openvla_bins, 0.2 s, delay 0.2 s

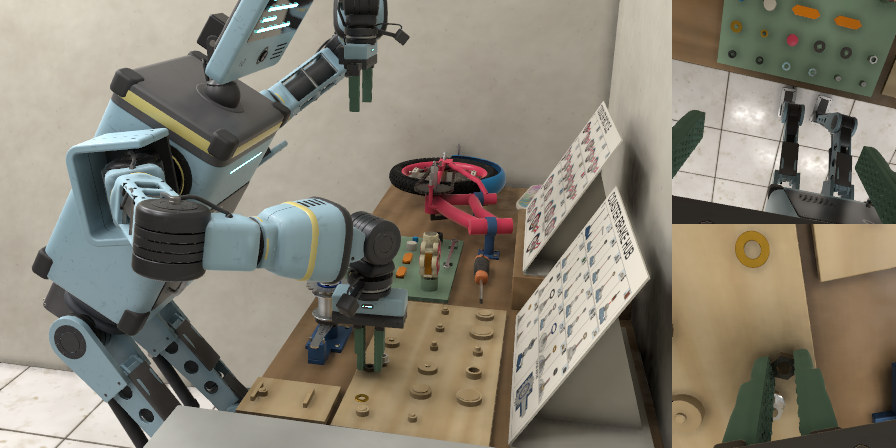R 54 218 1233, 1 95 32, -98 -6 20, 16. L 53 -260 1644, 1 95 32, -25 31 -92, 110. Base. Camera 627, -1 -95 -32

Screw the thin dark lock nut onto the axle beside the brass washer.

123 110 131 128 98 117 0 128 128 128 128 128 128 255 128 128 128
